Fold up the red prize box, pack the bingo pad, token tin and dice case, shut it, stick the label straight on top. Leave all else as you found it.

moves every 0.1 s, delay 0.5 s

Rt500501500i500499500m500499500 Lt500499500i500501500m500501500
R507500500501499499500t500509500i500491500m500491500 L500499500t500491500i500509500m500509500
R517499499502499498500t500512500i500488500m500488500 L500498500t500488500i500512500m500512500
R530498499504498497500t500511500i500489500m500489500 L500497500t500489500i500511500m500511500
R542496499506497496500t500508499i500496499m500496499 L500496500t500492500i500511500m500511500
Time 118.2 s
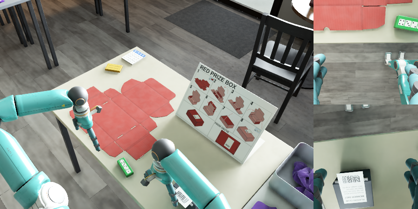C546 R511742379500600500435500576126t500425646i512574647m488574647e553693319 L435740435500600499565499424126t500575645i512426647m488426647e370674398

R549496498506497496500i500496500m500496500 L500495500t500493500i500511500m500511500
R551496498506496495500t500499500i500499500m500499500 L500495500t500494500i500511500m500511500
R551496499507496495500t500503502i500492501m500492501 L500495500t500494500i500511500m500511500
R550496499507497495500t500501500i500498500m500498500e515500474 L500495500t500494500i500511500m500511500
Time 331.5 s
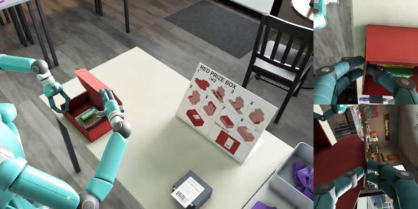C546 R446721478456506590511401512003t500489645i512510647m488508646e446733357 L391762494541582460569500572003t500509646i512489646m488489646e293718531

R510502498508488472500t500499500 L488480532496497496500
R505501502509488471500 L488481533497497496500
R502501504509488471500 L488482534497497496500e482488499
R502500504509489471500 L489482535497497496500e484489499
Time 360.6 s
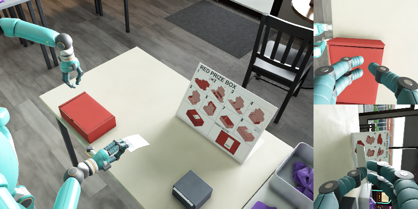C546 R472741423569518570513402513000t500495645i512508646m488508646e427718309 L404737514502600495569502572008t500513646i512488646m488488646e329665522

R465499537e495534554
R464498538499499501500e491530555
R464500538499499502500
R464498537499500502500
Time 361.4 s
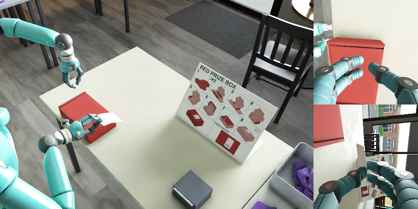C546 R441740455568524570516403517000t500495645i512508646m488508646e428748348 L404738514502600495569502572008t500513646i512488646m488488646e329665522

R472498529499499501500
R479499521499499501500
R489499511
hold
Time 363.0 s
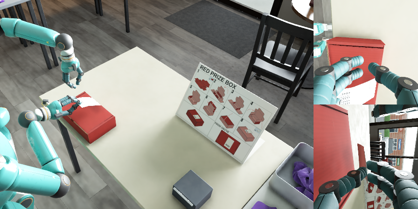C546 R411744484566530568521405522000t500495645i512508646m488508646e410757389 L405737513502600495569502572008t500513646i512488646m488488646e330665522

R499506499491500509500e477507506 L523515482501500499500
R500506499491500509500e476506508 L520520483
R500505499491500508500e476505510 L516523486
R499504499492500508500e476503512 L511523490
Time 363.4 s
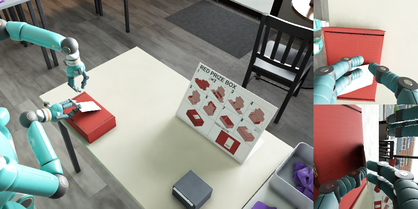C546 R411750483564541565528409530000t500495645i512508646m488508646e408758388 L413739507503600496569501572008t500513646i512488646m488488646e337667518

R499505499492500509500e476501513 L506523494
R499504500491500509500e476498515 L503517498
R499503499491500508500e478497515 L501513500
R499503499493500506500e482497513 L500509500
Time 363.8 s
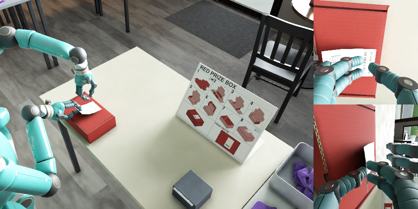C546 R410753483558557558540418542000t500495645i512508646m488508646e399761391 L422746500504600497569500572008t500513646i512488646m488488646e347671511

R499503499495500505500 L500507500
Re493498505 L500503500
hold
hold
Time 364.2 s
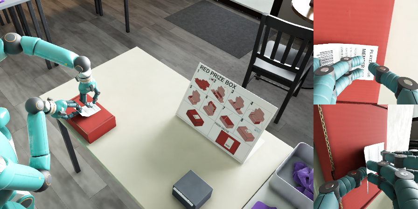C546 R410755483549571550549430552000t500495645i512508646m488508646e389761396 L425755498504600497569500572008t500513646i512488646m488488646e351677508

hold
hold
Lt500501500
L500503500
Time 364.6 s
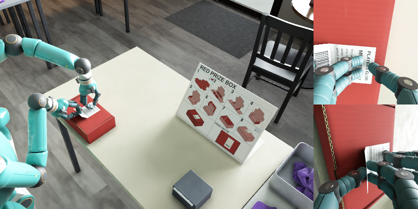C546 R409756482545577546553436556000t500495645i512508646m488508646e383760400 L425757498504600497569500572008t500513646i512488646m488488646e351679508

L500504500
hold
hold
Rt500503499i500496499m500497499 L500504500
R499499499t500499500i500499500m500499500 L500505500t500502501
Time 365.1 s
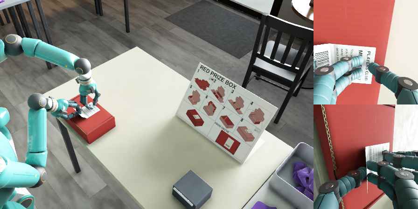C546 R409756482545577546553436556000t500495645i512508646m488508646e383760400 L425757498504600497569500572007t500512645i512488646m488488646e351679508

R499498498t500498500i500502500m500502500 L499506500i500500501
R498496498t500498500i500503500m500503500
R501500501t500497499i500505500m500505500
Rt500495499
Rt500494499
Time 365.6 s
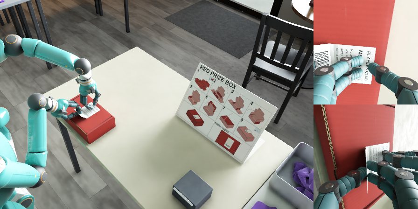C546 R409756482545577546553436556000t500495645i512508646m488508646e383760400 L425757498504600497569500573007t500512645i512488646m488488646e351679508

Rt500494499
hold
Rt500498500 Li500499501
Lt500502501
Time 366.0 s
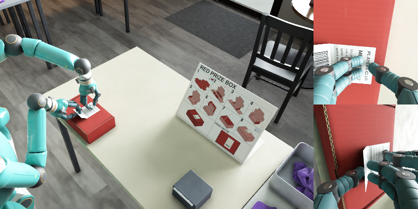C546 R409756482545577546553436556002t500491646i512511646m488511646e383760400 L425757498504600497569499572007t500513645i512488646m488488646e351679508

R500498500 Lt500502502
Rt500501500
R500499499t500502500
Li500499501
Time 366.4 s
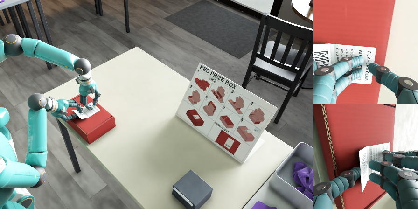C546 R409756482545577546553436556012t500484645i512513647m488513646e383760400 L425757498504600497569499572007t500513645i512489646m488488646e351679508

Rt500502500
R500499500t500502500 L500506500t500504501
R500499500
R500499500t500502500
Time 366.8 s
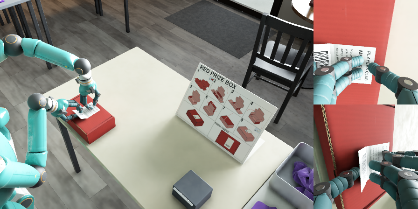C546 R409756482545577546553436556013t500483645i512513647m488513646e383760400 L425757498504600497569499573007t500512645i512488646m488488646e351679508

R500499500
R500499500 Lt500504502
R500499500t500501499
hold
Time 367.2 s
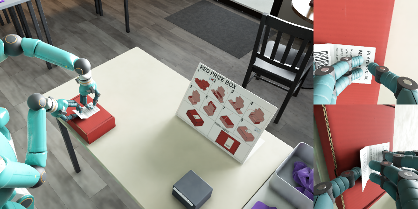C546 R409756482545577546553436556011t500485646i512513647m488513646e383760400 L425757498504600497569499573007t500512646i512488647m488488646e351679508

R499499500t500500499
Li500498501
hold
hold
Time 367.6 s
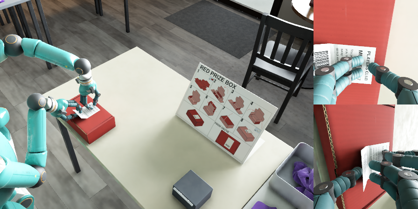C546 R409755482545577546553436556010t500486646i512513647m488513646e383760400 L425757498504600497569500573007t500513645i512488646m488488646e351679508

R500500499
R499500498
R498499497 Lt500505501
R497499497
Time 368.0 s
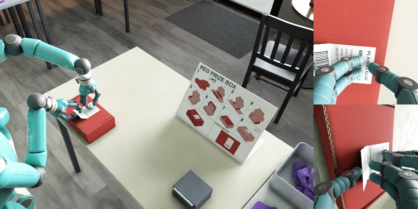C546 R409755482545577546553436556010t500485646i512513647m488513646e383760400 L425757498504600497569499573007t500512645i512488647m488488646e351679508

R497499497
R497499497 Lt500505502
R498499498 L500506501t500503502
R499500499 Li500497502
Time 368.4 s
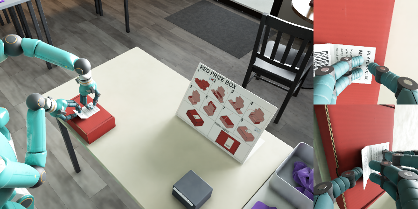C546 R408755481545577546553436556010t500486645i512513647m488513646e382760400 L425757498504600497569499573007t500512645i512488647m488488646e351679508

R500500500
hold
hold
R500500490 Lt500503501
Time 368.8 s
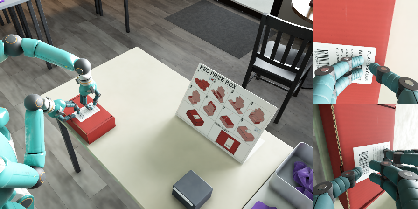C546 R407754480545577546553436556009t500486645i512513647m488513646e382761399 L425757498504600497569500572009t500514645i512489646m488488646e351679508

R499501478
R498507466e491512472
R498515460e480514461
R498524465500501501500e480513456
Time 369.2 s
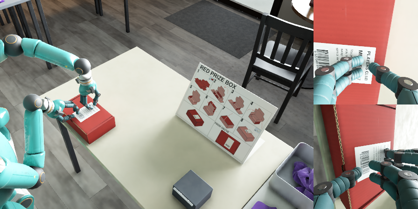C546 R406754479545577546553436556009t500486645i512513647m488513646e381761399 L425757498504600497569499572008t500513646i512488647m488488646e351679508

R500528475e488509458 Li500497502
R503524490e496505473
R505516501e500502489
R506510506 Li500496502
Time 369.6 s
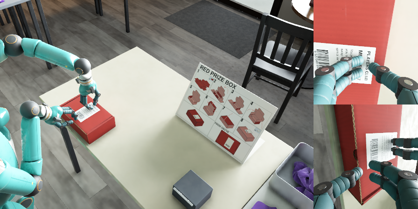C546 R406756468545577546553436555010t500486645i512513647m488513646e380764392 L425757498504600497569500572008t500513646i512488647m488488646e351679508

R506505506 L500507500t500502501
R504502503
hold
hold
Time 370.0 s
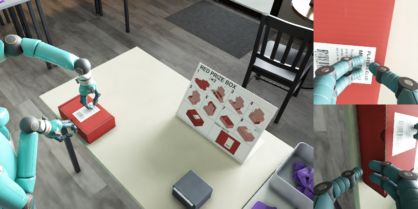C546 R406766460545577546554436555010t500486645i512513647m488513646e375768376 L425757498504600497569500572008t500514646i512489647m488488646e351679508

hold
L497506498499501500500
L494507495
R500500501 L491507491t500501500
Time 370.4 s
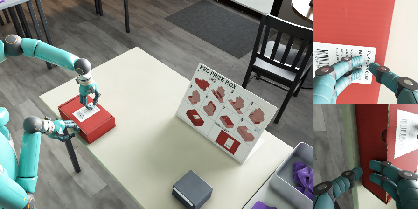C546 R408768461545577546554436555010t500486645i512513647m488513646e376768376 L425757498504600497569500573008t500513646i512488647m488488646e351679508

L487507487i500495501
L486508485t500496499
L485508484t500493498i500501500
Ri500502501m500501501 L484508483t500484495i500507498m500503499
Ri500503501m500502501 L483508481t500473491i500514495m500508497
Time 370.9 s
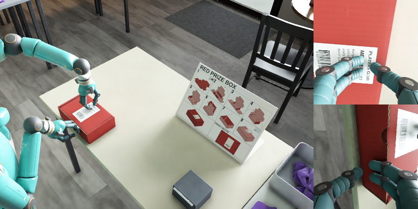C546 R408768461545577546554436555010t500486645i512513647m488513646e376768376 L424757497505600497569499572012t500517647i512488647m488488646e350678509

Ri500505502m500504502 L483508480t500461486i500518492m500514494
Ri500508503 L482508478t500454481i500518491m500517492
Ri500511504m500508503 L482508475
Ri500514505m500511503 L481508472t500453480i500506497m500506497
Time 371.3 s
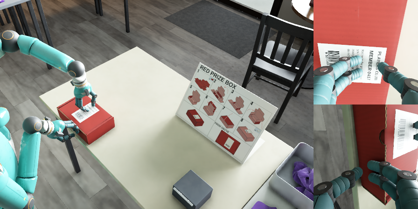C546 R407767461545577546554436555007t500486645i512510646m488511646e375768376 L420757493506600499569497572027t500531649i512486648m488488646e348676511

Ri500518507m500513504 L483508470494504504500t500454481i500501500m500501500
Ri500514504m500503501 L492503491t500505504i500482508m500483508
Rm500498499 L496502496t500507504m500485507
Rt500499501 Li500484507m500486506
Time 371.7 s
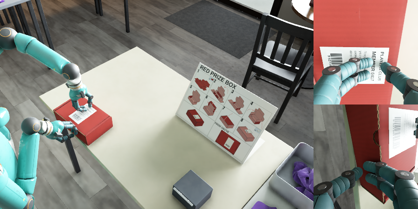C546 R407767460545576546554435554001t500486645i512503643m488506644e375768375 L415757491507600501567495574013t500534649i512505639m488503640e345674513

Ri500507501 Lt500506502
Ri500505501 Lt500504502
Lt500504502i500496501
Ri500503500 Lt500504502
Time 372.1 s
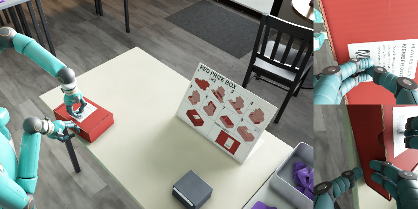C546 R408768461545577546554436555012t500486645i512515648m488516648e375768375 L410758483504600497570499572000t500508643i512500641m488498642e344673513

Ri500502500 L499501499t500512502i500488501m500493500
Ri500501500 L499490499t500523501i500478500m500484500
R497501501500499500500i500499500 L496477503499499500500t500532500i500475500m500479501
R490503501 L487465508500496500500t500518499i500485500m500483500
R480505505i500497499 L474464514500494500500t500505499
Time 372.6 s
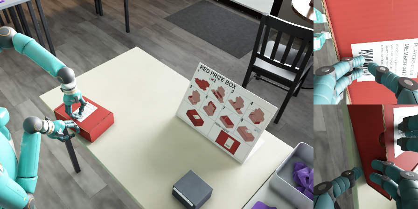C546 R407768461545577546554436555013t500485646i512517648m488514647e375768376 L410758482504600496570500572006t500512645i512490646m488488646e344673514

R469503515i500496499 L463472520499495500500t500496500i500499500
R467501523e496497518 L456481525499496500500t500496500
R475500527501499500500e508496522 L453485527500496500500
R488500524e513496521 L453487526500496501500
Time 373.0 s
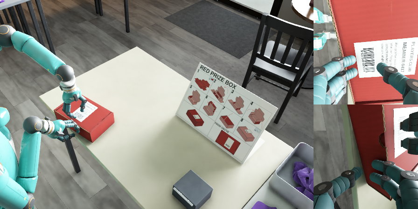C546 R407768462545577546553436555013t500485646i512518648m488514647e375768376 L409753483504600496569500572042t500532646i512472647m488475647e343670514

R499501518500500501500e509496516 L453489526499497501500e448489512
R506500513 L452490526499497501500
R509500510 L452490527500497501500
R509501509 L456493524500497501500
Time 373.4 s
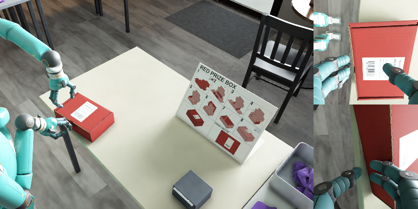C546 R396769467545577546553436555012t500485646i512515647m488514647e372767380 L395741490505600496564500577054t500537646i512465647m488466646e326661522

R507501507 L465494519
R505501505 L477497513500499501500
R503501502 L490499506
hold
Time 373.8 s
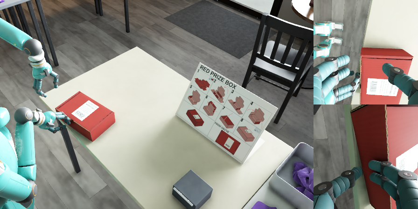C546 R394768475544577547553436555011t500485646i512513647m488514647e376765387 L374735502505600496560500580054t500536646i512465647m488465646e303656527

hold
hold
Ri500502500
R500500499t500498500i500504500m500502500
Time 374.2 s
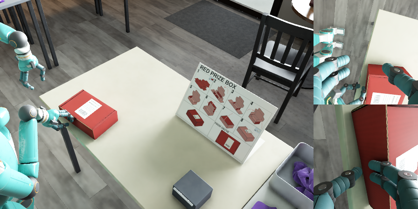C546 R397769478544577547553436555011t500485646i512513646m488514647e377765389 L359732510505600496557500582054t500536646i512465647m488465646e285656527

R497499492t500490500i500514500m500510500
R495497482500500499500t500486500i500520500m500514500
R505495471500503496500i500513500e488506480
R520494464499506493500i500505500e490507475
R530493461499507492500i500499500e502506473
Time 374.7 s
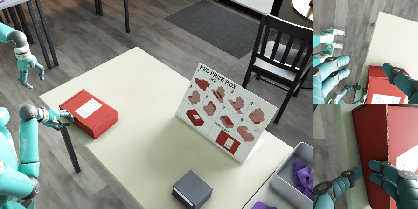C546 R397769478544577547553436555011t500485646i512513646m488514647e377765389 L358732510504600496557501582054t500536646i512465647m488465646e284656527

R535492461499507492500
R538491463500507491500
R539489467502506490500
R542487472503506490500
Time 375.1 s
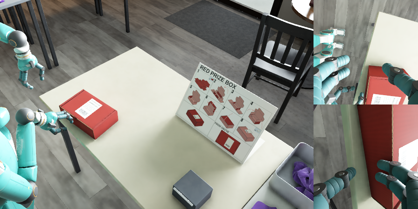C546 R397767471547575546552434554036t500473646i512529647m488525647e375766384 L358732510504600496557501582054t500536646i512465647m488465646e284656527

R544485476503506491500
R545483479502506492500
R546483481502505492500
R547482483503505492500
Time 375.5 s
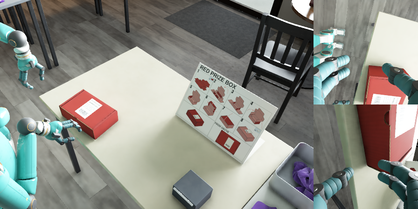C546 R412764455560569541549428550039t500471646i512528646m488528647e379768372 L358732510504600496557501582054t500536646i512465647m488465646e284656527

R546482484503504492500
R539484487502504494500
R529489491501503495500e520493493
R517493496
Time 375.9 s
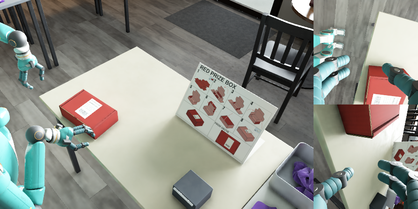C546 R431757444572559538543420542039t500471646i512528646m488528647e388768363 L358732510504600496557501582054t500536646i512465647m488465646e284656527

hold
hold
hold
hold
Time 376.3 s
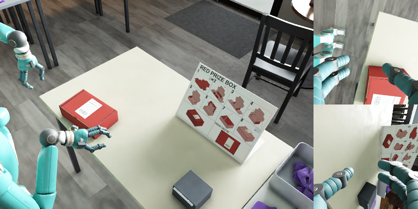C546 R449750438579550536537415537039t500471646i512528646m488528647e399765358 L358732510504600496557501582054t500536646i512465647m488465646e284656527

hold
R499501500
hold
hold
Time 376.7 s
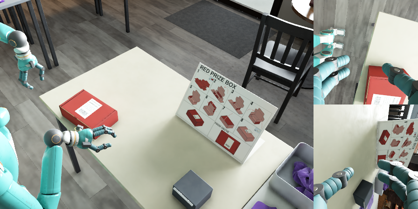C546 R455747437581547535535413536039t500471646i512528646m488528647e402764357 L358732510504600496557501582054t500536646i512465647m488465646e284656527

hold
hold
hold
hold
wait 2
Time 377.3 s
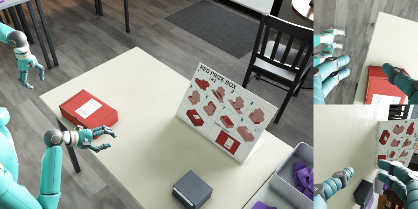C546 R455748437581547534535413536039t500471646i512528646m488528647e402764357 L358732510504600496557501582054t500536646i512465647m488465646e284656527

hold
hold
hold
hold
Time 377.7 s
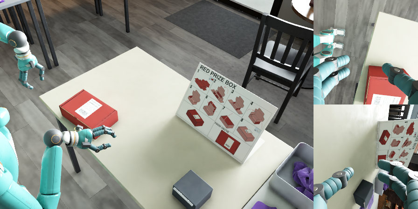C546 R455748437581547534535413536039t500471646i512528646m488528647e402764357 L358732510504600496557501582054t500536646i512465647m488465646e284656527

done
